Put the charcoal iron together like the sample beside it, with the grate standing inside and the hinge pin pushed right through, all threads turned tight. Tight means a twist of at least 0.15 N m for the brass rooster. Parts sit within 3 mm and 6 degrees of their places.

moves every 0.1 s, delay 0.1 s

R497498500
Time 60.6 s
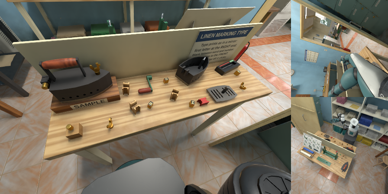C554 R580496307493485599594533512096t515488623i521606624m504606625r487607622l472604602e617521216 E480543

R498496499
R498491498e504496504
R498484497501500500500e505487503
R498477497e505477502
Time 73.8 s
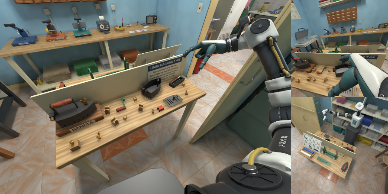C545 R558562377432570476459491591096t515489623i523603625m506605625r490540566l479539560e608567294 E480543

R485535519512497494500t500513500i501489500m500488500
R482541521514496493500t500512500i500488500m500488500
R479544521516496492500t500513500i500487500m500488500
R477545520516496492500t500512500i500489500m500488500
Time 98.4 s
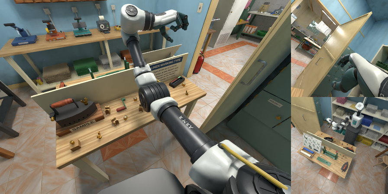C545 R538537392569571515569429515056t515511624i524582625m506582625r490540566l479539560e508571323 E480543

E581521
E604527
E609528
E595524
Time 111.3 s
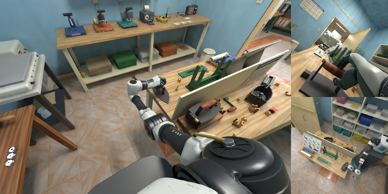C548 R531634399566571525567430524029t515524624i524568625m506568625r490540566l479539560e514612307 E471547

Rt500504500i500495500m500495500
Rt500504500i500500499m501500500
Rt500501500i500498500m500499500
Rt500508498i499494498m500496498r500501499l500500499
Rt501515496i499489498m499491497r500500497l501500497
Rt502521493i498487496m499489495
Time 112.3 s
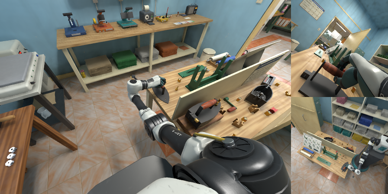C548 R531633399566571524567430525022t515526624i523564625m506563624r490540562l479540556e514612307 E471547

R500454501499501501500
R500454506495500504500r500501497l500501498
R499456511492499508500
R499461515489497511500
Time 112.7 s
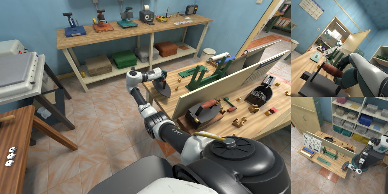C548 R531617401564573522569432526022t515526625i524563625m506563625r490540559l479540553e514610309 E471547

R498464516488496512500t502523493r499501499l500501498
R497464516488494513500
R496464514488492513500
R495463512489490512500m500493497r500501499
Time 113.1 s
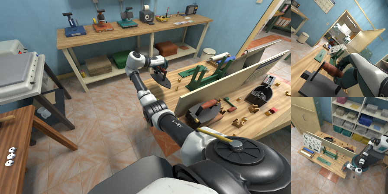C548 R530604407550586512577450540022t515526625i524563625m506563625r490541557l478541551e512599318 E471547

R494462511490489511500
R493461510491488511500t502524492r500502499
R493460510492487511500
R492460508493486511500
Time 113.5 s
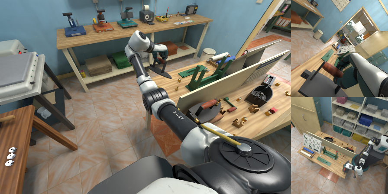C548 R528591412534594505576470558022t516526625i524563625m507563625r490542556l478541551e512588325 E471547

R492459507494485510500
R492459505495484509500
R493458504496483508500
R492457503497482507500
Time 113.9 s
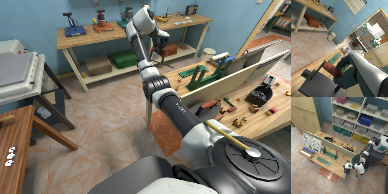C548 R524577416520598502565485574022t516526624i524564625m507563625r490543556l478541551e512576330 E471547

R493456501497482507500
R493457500498482506500
R493456499499482506500
R493456498500482505500
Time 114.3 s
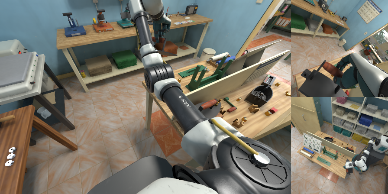C548 R521561417510599502545494589022t516526624i524564625m507563625r490543556l478541551e513565333 E471547

R494457496501483504500
R495460495502483504500
R496465495502485503500
R497471495502488502500
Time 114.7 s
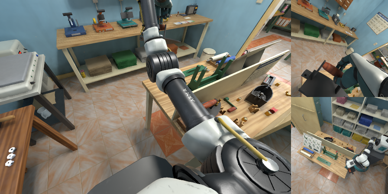C548 R519545417504600505522495597022t516526624i524564625m507563625r490543556l478541551e515554335 E471547

R498480496501493501500
R499489497501497501500
hold
hold
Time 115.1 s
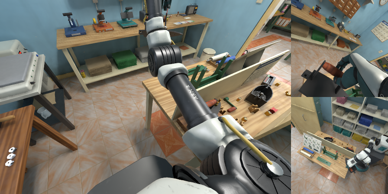C548 R518538416501600507511493599022t516526624i524564625m507563625r490543556l478541551e516549335 E471547

R500496497499500500500
hold
hold
hold
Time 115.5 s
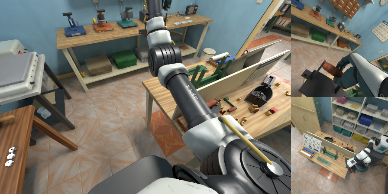C548 R518538416501600507511493599022t516526624i524564625m507563625r490543556l478541551e516549335 E471547

hold
hold
R499497497
hold
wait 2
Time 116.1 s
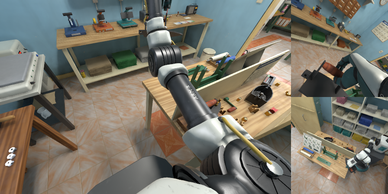C548 R518538416501600507511493599022t516526624i524564625m507563625r490543556l478541551e516550335 E471547

hold
B497498499
B490495497
B483491494
B477487492
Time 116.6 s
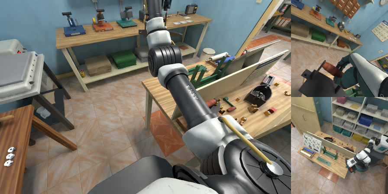C549 R518538416501600507511493599022t516526624i524564625m507563625r490543556l478541551e517550334 E471547

Rt501524492m499493498 B471484490
B465482489
B461480487
B458478486
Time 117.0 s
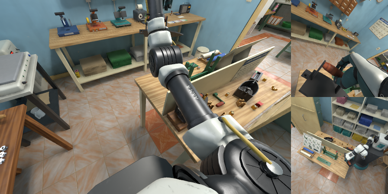C549 R519538416501600507511493599022t515527624i524564625m506564625r490543556l478541551e517550335 E471547

R497496498 B454476485
B452475484
Rt502517494i499490497m500491496 B452475484
R500501498500500500500t501503499i500495499m500495498 B453475484
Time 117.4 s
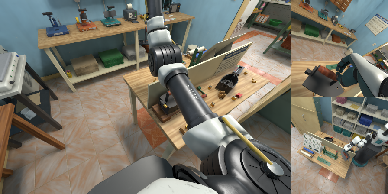C548 R518537416501600507511493599000t516546619i522556623m506558623r490543556l478541551e517549335 E471547

Rt499488506i501503502m501501503r500497510l501498509 B453475484
Rt499490506i501502503m500501504 B456477486
Rt499493505i501500502m500500503 B459479487
Rt500501501i500497500m500496500 B517509505
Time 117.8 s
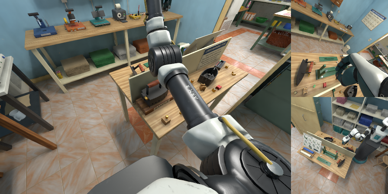C548 R517538416501600507511493599003t515539623i524558625m506556625r490540564l479539557e515549336 E471547

Rt500505500i500494500m500495500
Rt500505500i500495500m500496500
Rm500499500
Rt501509497i499495498m500495498r500500499l500500499
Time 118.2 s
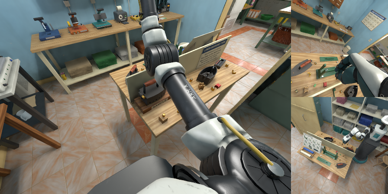C548 R510539417503600506510494599000t515541625i524552626m506552626r490540566l479539560e512548335 E471547

R543494495t502517493i497492496m499491495r500500497l500500497
Rt502521490i497490495m499489494
Ri497490496r500500497l501500497
Rt502518492r500500497l501501498
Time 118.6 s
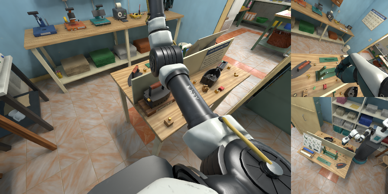C549 R520538415500600507511493599000t515545623i523551625m506550625r490540563l479539557e516550335 E471547

Rt502517492i498491496m498492495l501501498
R496499501t502516492i498491496r500500497l500500498 B501500499
Ri498492496m499492496l500500498
Rm501494497r500501497l500500498
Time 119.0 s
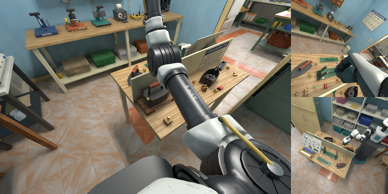C548 R517537416501600507510493599000t515547622i525550625m504548623r490540560l479540555e517549336 E471547

R506499498t502513493i497492497m501496498l500501498
Rr500501498l500501498
Rt500505497i498496499m501499500r500501497l500501498 B501501500
Rt499496501i499500500m502503502l500501498 B504504497
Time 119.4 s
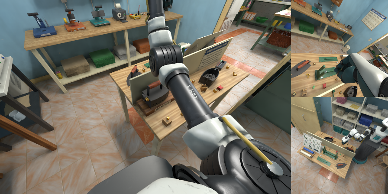C548 R519538416501600507511493599000t515548621i525551625m504546623r490541557l478541552e516549336 E471547

Rt499495501i500501500r499502499l500501500 B509508493
Rm501503501r500501502l500500502 B514512490
Ri500499500r500500504l501499503 B518516487
B522519483
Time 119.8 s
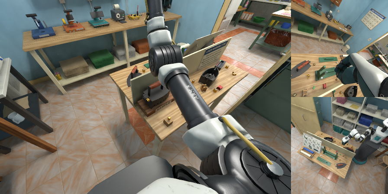C548 R518538416501600507511493599000t516545622i525553626m505548624r490543557l478542552e514549336 E471547

Rr500499502l501499502 B525523480
Rr500499501 B529526478
B533530475
Rt499497500r500500501 B537532472
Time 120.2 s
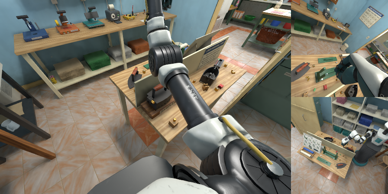C548 R518537416501600507511493599000t516545622i525553626m505548624r490541560l479540554e514549337 E471547

Rm499503501 B539534470
Ri499498499 B541536468
B544539466
Rm500501501 B546540465
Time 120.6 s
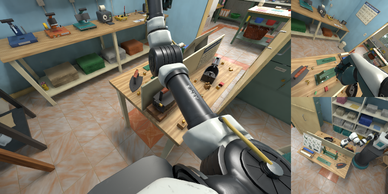C548 R518538417501600507511493599000t516543621i525552626m505550624r490541560l479540554e516549336 E471547

B548541464
Rt500494501i500500501m501501501r500499506l500499505 B548541464
Rt500494502 B548542463
Rl500499504 B548542464
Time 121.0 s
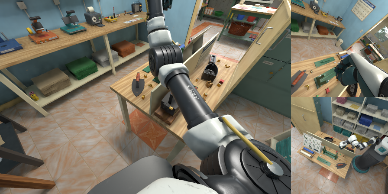C548 R519538417501600507511493599000t515541622i524552626m505551625r490541562l479540556e517549336 E471547

B548542464
Rt500501501m501500500 B547541464
Ri500499500 B546540464
Rt500503499i499496499m500497499r500500499 B544538467
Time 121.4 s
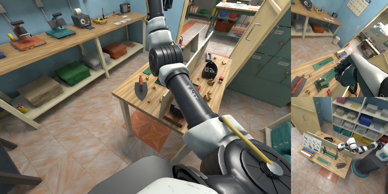C548 R519538416501600507511493599000t515536624i524551626m506551626r490540566l479539559e517549336 E471547

Rt501511496i498493497m499493497r500500497l500500498 B543537468
Rt502518492i497490495m499490494l501500497 B539534470
Rt502514495i498493497m500493496r500500497 B536532472
Rt501504499i499498499m500499499r500500497l501501497 B533529474
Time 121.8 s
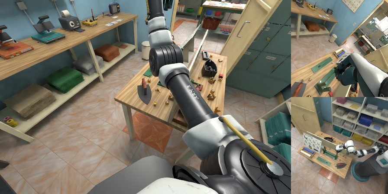C548 R519538416501600507511493599000t515541622i524548625m505547624r490540564l479539558e517549336 E471547

Rt500497501i500501500m500502501r500500497 B530526477
R500498498r500500497l500500498 B526523480
Rr499501498l500501498 B521520483
Ri499499500l500501499 B517516486
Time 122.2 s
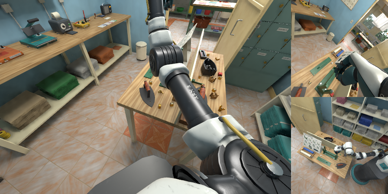C548 R519538416501600507511493599000t515540623i524549625m506549624r491540560l479540555e518550336 E471547

Rm500499500 B513512490
Rt501504499i499497499m500498499r500500501l500500501 B509509493
Rt501505499i499497499r500501499l500500499 B505504497
Rt500501500i500499500m501500500l500500499
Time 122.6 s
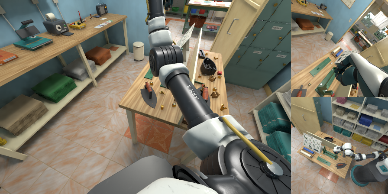C548 R519538416501600507511493599000t515539623i523549625m506548624r490541560l479541554e518550336 E471547

Rr500501500l501500500
Rr500500501
hold
Rl500500501
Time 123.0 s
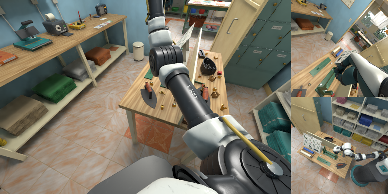C548 R519538416501600507511493599000t515539623i524549625m507549625r490542559l479541554e516549336 E471547

hold
Rr500500501
hold
hold
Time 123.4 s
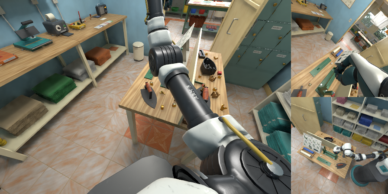C548 R519538416501600507511493599000t515539623i524549625m507549625r490542560l478541554e517549336 E471547

hold
R499499498i499500500
R497506498499503500500t500497500i501506501m500504500r500499500l501499501
R495514498498507499500t500486502i501515502m500511501r500500502l500500502
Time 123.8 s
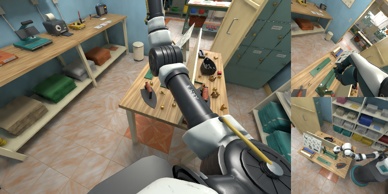C548 R519538416501600507511493599000t515539623i524549625m507549625r490542561l478541555e517549336 E471547

R493524498496511499500t500475502i501528501m502530503r500500503l500500503
R491530497495514498500t500476501i500529500m500524501r500501503
R489536496495517498500m499516499r500500502
R489539494496518497500i499509498m499509498l500500501
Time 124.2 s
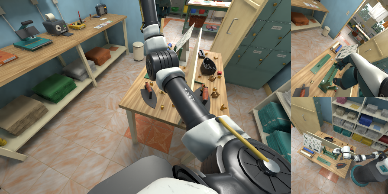C548 R516549416503600501527499596045t515515625i524577627m507575626r490542564l478540558e512556334 E471547

R490540493497519496500r500499501
R490539492498519495500m500504500r500499501l500499501
R490540490499519494500
R491539489500518494500r500499501
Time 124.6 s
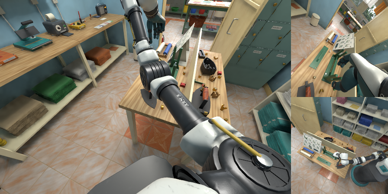C548 R513563414507600496549500587055t515511625i523582626m507582625r490541565l478540559e508564332 E471547

R491539487501517493500l501500501
R491538486502517493500
R490538485503517492500
R490537484504517491500
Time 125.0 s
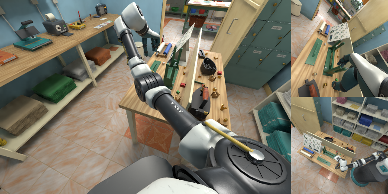C548 R509580409515599494568494573056t515511625i523582626m506582625r490540566l479539560e504574328 E471547

R490536482505516490500
R490535481507514490500
R490534479508513489500
R490533478509512489500
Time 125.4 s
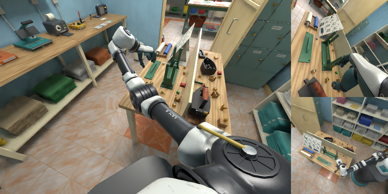C548 R506597402529596498582477552056t515511625i523582626m506582625r490540566l479539560e498586320 E471547

R489531477511511489500
R488531476512510488500
R487529474513508488500
R488529474513507489500
